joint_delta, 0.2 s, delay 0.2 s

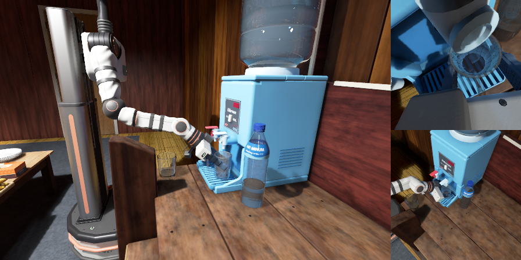R joints 3 23 75 10 -28 17, 524 -403 681, 76 -19 -62, -25 -97 0, 63. Torso joints 693. Camera 279 -1022 982, 21 94 -27, 98 -21 1

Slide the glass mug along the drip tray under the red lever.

R500501501505499498490
